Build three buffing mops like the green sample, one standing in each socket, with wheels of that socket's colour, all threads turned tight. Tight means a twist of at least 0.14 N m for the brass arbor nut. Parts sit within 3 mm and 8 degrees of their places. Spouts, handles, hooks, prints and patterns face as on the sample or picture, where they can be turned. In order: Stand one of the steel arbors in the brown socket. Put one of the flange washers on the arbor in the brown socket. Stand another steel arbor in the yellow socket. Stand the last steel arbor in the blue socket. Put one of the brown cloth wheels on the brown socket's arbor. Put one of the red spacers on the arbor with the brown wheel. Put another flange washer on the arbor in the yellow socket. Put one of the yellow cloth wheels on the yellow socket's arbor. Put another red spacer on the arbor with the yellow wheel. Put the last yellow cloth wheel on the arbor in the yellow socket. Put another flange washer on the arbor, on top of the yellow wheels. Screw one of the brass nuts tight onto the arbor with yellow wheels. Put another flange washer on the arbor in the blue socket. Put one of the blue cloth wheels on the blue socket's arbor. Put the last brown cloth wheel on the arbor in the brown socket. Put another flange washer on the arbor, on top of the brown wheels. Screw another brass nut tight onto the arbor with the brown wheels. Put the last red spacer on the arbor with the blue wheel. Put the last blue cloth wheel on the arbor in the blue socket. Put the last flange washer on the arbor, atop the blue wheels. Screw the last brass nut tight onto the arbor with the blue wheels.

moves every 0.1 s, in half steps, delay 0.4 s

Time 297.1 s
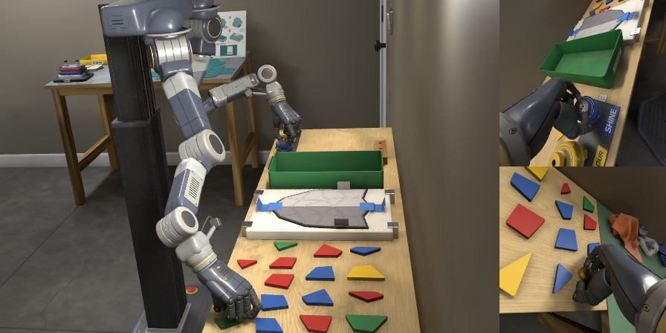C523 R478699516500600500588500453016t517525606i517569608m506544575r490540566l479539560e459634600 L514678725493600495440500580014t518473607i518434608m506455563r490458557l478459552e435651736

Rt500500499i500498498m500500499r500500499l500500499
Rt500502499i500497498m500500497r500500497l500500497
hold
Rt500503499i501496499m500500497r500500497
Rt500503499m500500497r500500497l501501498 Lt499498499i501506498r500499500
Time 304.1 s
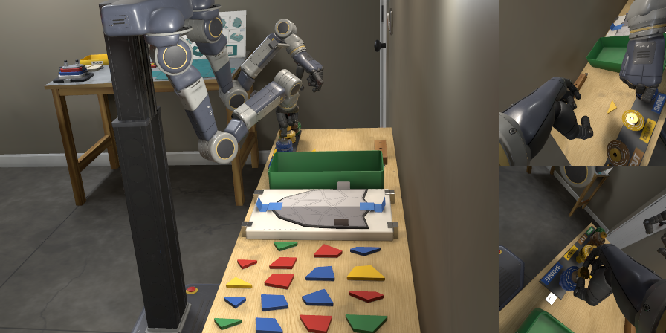C523 R514672725500600500497500600010t518529606i518564608m506545565r490543557l479542552e464652656 L539645757494600493427500568025t516480606i517426607m506457574r490460566l479461560e472648781

R502504498
R504508497
R501510496
R499510496
R498508498
R498504498
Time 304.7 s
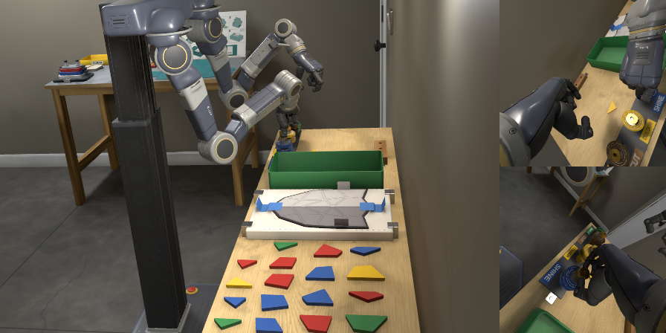C523 R515672725500600500497500600010t518529606i518564608m506545565r490543557l479542552e464652656 L539645757494600493427500568025t516480606i517426607m506457574r490460566l479461560e472648781

R498502498
hold
hold
hold
hold
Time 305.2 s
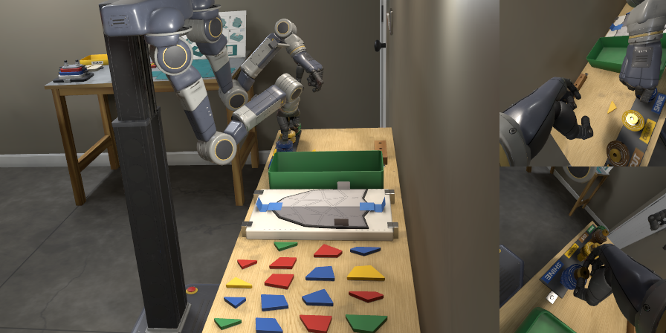C523 R515675725500600500497500600010t518529606i518564608m506545565r490543557l479542552e463652655 L539645757494600493427500568025t516480606i517426607m506457574r490460566l479461560e472648781

R497500496
hold
R497500496
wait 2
R497502496500548500500
R497502496500594500500t499503499i500494498m500500499
R495500495500606500500m500500498r499500499l500500499
R495500495500604500500t500503499
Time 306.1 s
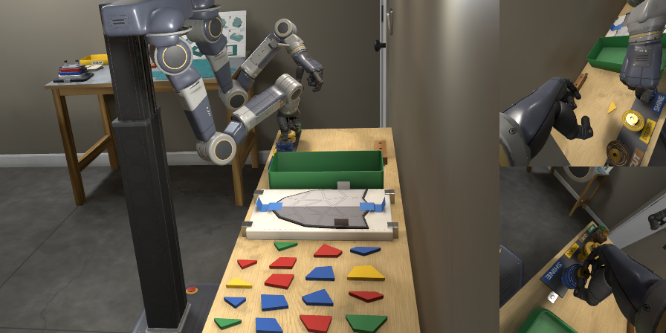C523 R515675725500600500497500600010t518529606i518564608m506545565r490543557l479542552e463652655 L539645757494600493427500568025t516481606i517426607m506457574r490460566l479461560e472648781

R497502496500606500500e463504511
R497502496500604500500 L500500498
R497500496500568498500e493500519
R499500496500526498500
hold
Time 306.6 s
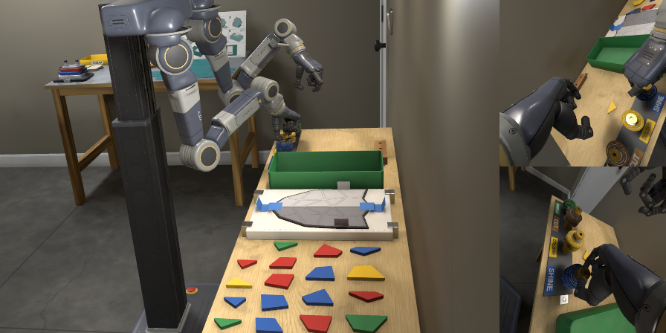C523 R514675724500600500566500575010t517530606i518564608m506545563r490542557l478542552e450655652 L538645757494600493427500568025t516481606i517426607m506457574r490460566l479461560e472648781

hold
Ri501495498r500501499
Rt500501499i500498499
Rt500499500i500501500r500499500
Rt500498500i500502500r500499500
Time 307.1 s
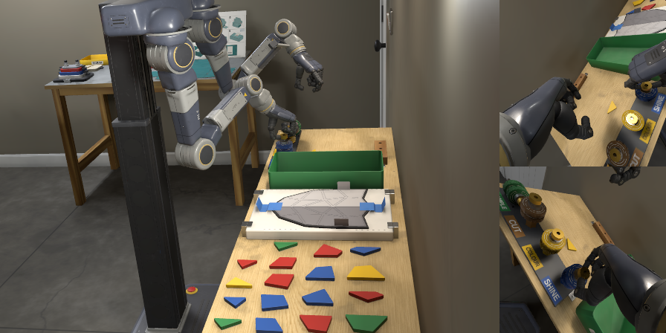C523 R514675724500600500594500534010t517529606i518564608m506545563r490542557l478542551e447655656 L539645757494600493427500568025t516481606i517426607m506457574r490460566l479461560e472648781

Rt500496500i500503500
Rt499496500
Ri499502500
Rt500499500m500499505r500498503l500499504
R494498501i500501500m500498507r500499506l500499503
R478498512m500498508r500499505l501497504
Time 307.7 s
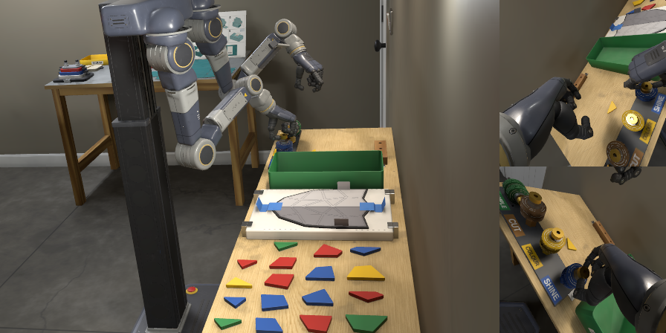C523 R514675723500600500594500534014t518526606i518567608m506545563r490542556l478542551e447655656 L539645757494600493427500568025t516480606i517426607m506457574r490460566l479461560e472648781

R463498521500498500500m500500506l501499504
R476500504500486500500r500500502l501499504
R498500478500470500500r500500502
R510498466500464500500r500500502
R512500465500464500500r500500502
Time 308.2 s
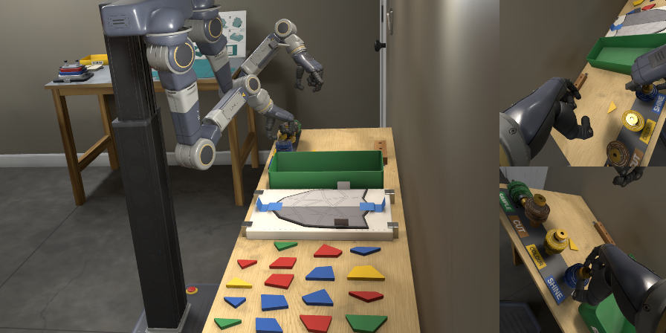C523 R511675725500600500594500534016t517525606i517569608m506543571r490540562l478539555e447655656 L539645757494600493427500568025t516480606i517426607m506457574r490460566l479461560e472648781

R511500461500464500500i499498499
R508500464500464500500i499495498
R524502498500464500500i500493498
R545500537500462500500i501493498
R528498544500462500500i500497499
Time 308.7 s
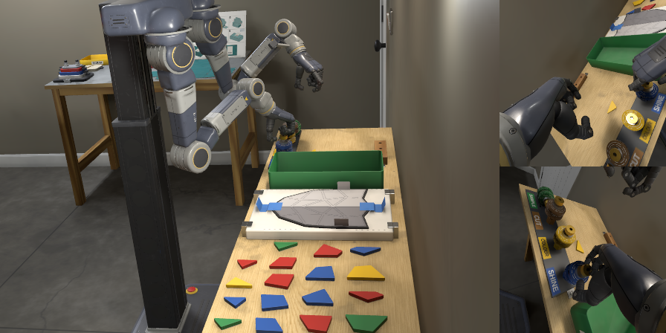C523 R512675721500600500580500560019t517525606i517574609m506543573r490540564l479539559e444656652 L539645757494600493427500568025t516480606i517426607m506457574r490460566l479461560e472648781

R492500532502464500500i500501500m500500501r500500501l500500501
R471500521502464500500
R471498517500464500500t500501500
R473496521500464500500
R476498523502464500500
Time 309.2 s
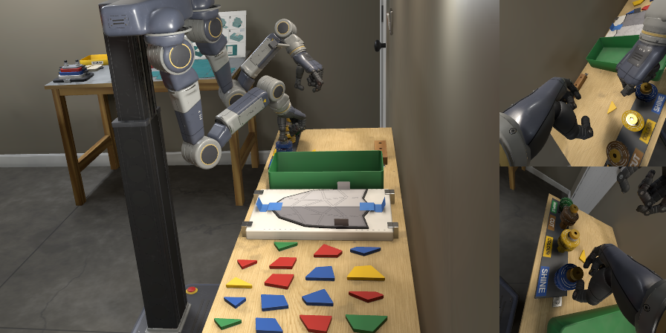C523 R518675725500600499554501584016t517525606i517567607m506543573r490540565l479539559e452655657 L539645757494600493427500568025t516480606i517426607m506457574r490460566l479461560e472648781

R475498486502466500500
R480498445500470500500t500503499
R497500448500482500500
R518500474t499500500
R527498489t500499500
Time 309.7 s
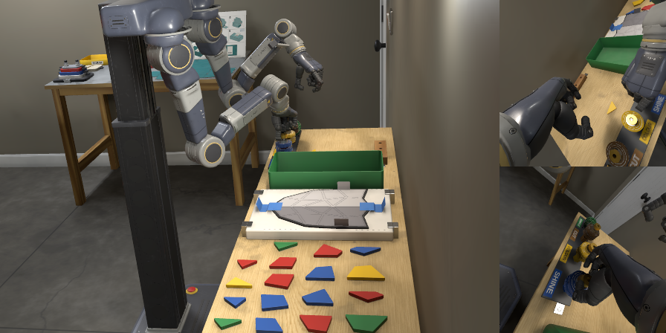C523 R511675729500600500522500598017t518524607i517569607m506543574r490540566l478539560e454654658 L538645756494600493427500568025t516480606i517426607m506457574r490460566l479461560e472648781

R527498491i500500501
R527500483
R524500477i499496500
R522502508i500492498
R515502550i501491498
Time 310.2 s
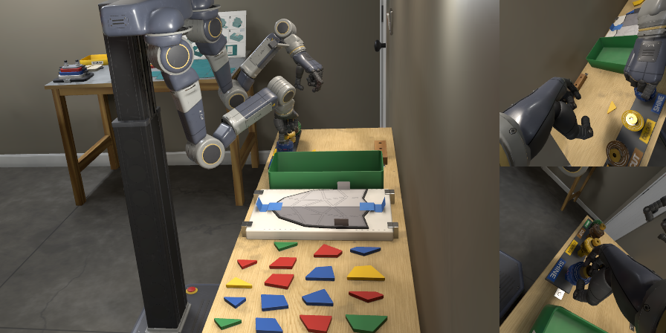C523 R513675721500600501510499600017t517525606i518571608m506543574r490540566l478539560e455654657 L538645757494600493427500568025t516480606i517426607m506457574r490460566l479461560e472648781

R495498550500500500500i500496499
R473498521i500501500
R467498506
R469498506
R472500513t502501500
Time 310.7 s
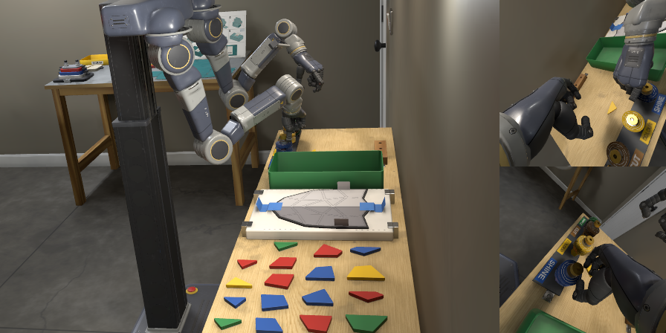C523 R519675726500600500511500599016t517525606i517567608m506543574r490540566l478539560e460653660 L539645756494600494427500568025t516480606i517426607m506457574r490460566l479461560e472648781

R473500519
R476500488t503503499
R483500448
R501500449t500501499
R520498476
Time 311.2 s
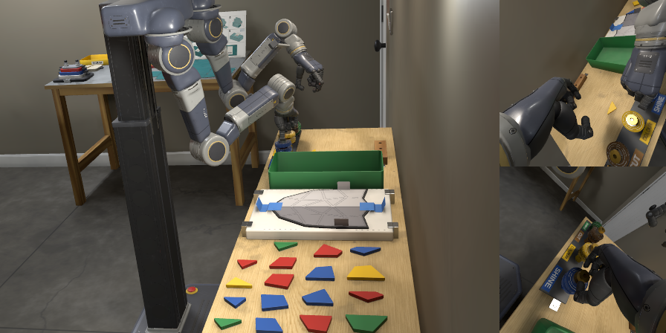C523 R512675728500600500511500599018t516523607i517568608m506543574r490540566l478539560e457653659 L539645756494600494427500568025t516480606i517426607m506457574r490460566l479461560e472648781

R529498491
R529500491
R527500483
R526500477
R524502508i500493499
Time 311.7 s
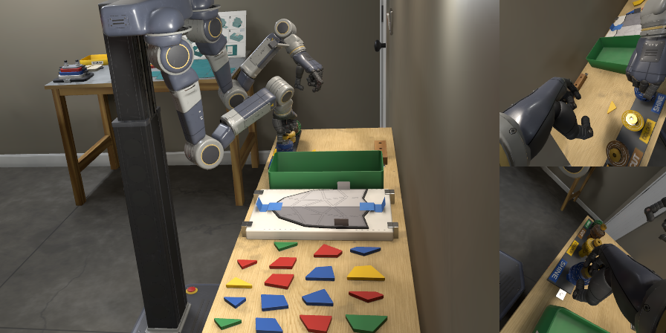C523 R512675721500600501510500599016t518526606i518569608m506543574r490540566l478539560e454654656 L538645757494600493427500568025t516480606i517426607m506457574r490460566l479461560e471648781

R515502550i500491498e528488530
R495498550
R473496521i500500499
R467498506i500501500
R469500506
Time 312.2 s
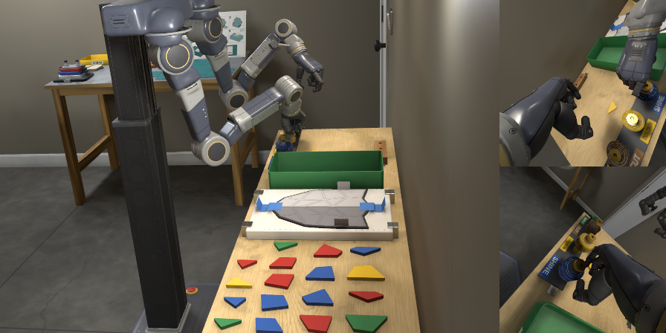C523 R519675723500600500511500599016t517525606i517569608m506543574r490540566l478539560e458653658 L539645756494600493427500568025t516480606i517426607m506457574r490460566l479461560e472648781

R472500513t502501500
R473500519t503501500i500501500
R474500488t504502500
R481500451t502503499
R501500451t500501499
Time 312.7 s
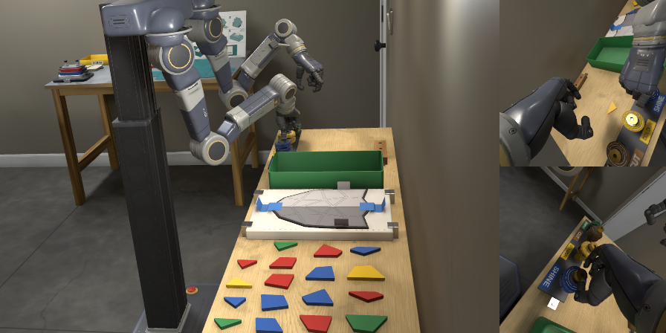C523 R514675727500600500511500599017t515524606i517568607m506543574r490540566l478539560e457653660 L539645756494600494427500568025t516480606i517426607m506457574r490460566l479461560e471648781

R522498476
R528498489
R527500491t499499500
R527500483i499498500
R524500477
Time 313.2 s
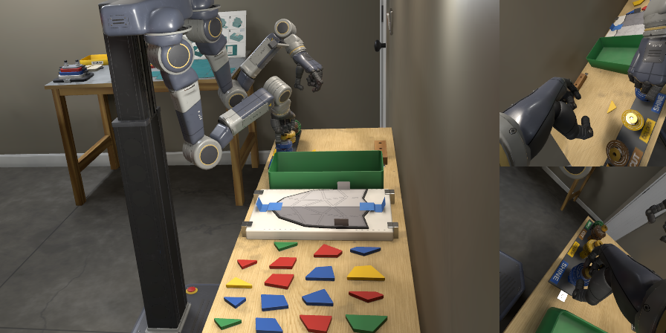C523 R511675722500600500511500599016t518526606i517569607m506543574r490540566l478539560e452655656 L538645757494600493427500568025t516481606i517426607m506457574r490460566l479461560e471648781

R506502499i500492499
R483502528i501491498
R477500529i501493498
R486498515i500496499
hold
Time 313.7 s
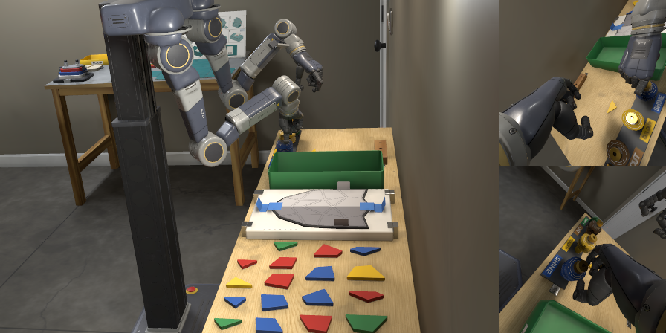C523 R517675720500600500511500599019t517525606i516574609m506543574r490540566l478539560e456654658 L539645757494600493427500568025t516480606i517426607m506457574r490460566l479461560e471648781

Ri499501500
Ri499503500
hold
hold
R500500500
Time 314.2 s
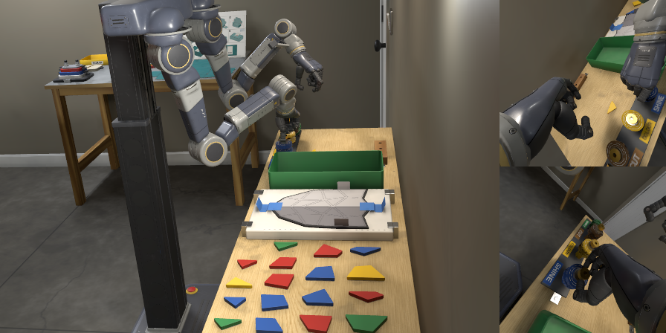C523 R514675724500600500511500599015t517525606i518565607m506543574r490540566l478539560e456654658 L538645757494600493427500568025t516480606i517426607m506457574r490460566l479461560e471648781

R518500509
R530498519
R511498514
R481500505
R468498502
R467498506
